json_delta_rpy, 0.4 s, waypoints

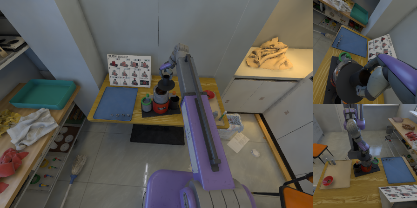R 730 171 1067, -7 -17 -98, 41 89 -19, 40, tips 15 17 122, 23 72 123, 6 71 123, -8 28 65, -17 31 57. Base. Head 5 52. Camera 31 178 1667, 61 5 -79, 9 -100 0

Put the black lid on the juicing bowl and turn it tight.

{"arm": {"position": {"x": -18.3, "y": 33.5, "z": -20.8}, "rotation": {"roll": 0.3, "pitch": 0.1, "yaw": 8.3}, "grip": 0.27, "thumb": {"thumb_x": 2.0, "thumb_y": 24.0, "thumb_z": -6.0}, "index": {"index_x": -1.7, "index_y": -13.7, "index_z": -2.7}, "middle": {"middle_x": -0.2, "middle_y": -12.6, "middle_z": -4.1}, "ring": {"ring_x": -0.2, "ring_y": 0.0, "ring_z": -1.5}, "little": {"little_x": 1.0, "little_y": -0.8, "little_z": 1.6}}, "base": {"forward": 0.0, "left": -0.2, "turn_left": 0.0}, "head": {"pan": -0.1, "tilt": 0.0}}
